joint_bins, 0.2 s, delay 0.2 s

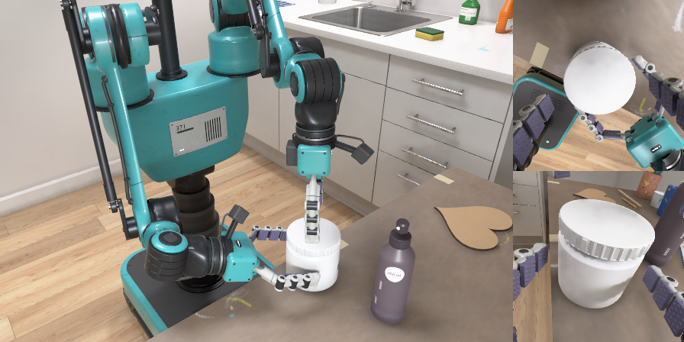R joints 16 80 164 74 86 91, 633 -95 53, 33 90 -28, 94 -34 0, 116. L joints -23 53 130 0 85 -114, 637 -75 125, 7 -3 -100, 68 -73 7, 116. Torso joints 192. Camera 1085 -526 608, -69 51 -51, 60 80 -3

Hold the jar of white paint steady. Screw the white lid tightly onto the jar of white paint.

135 123 126 128 134 126 255 130 108 145 126 101 130 254 128
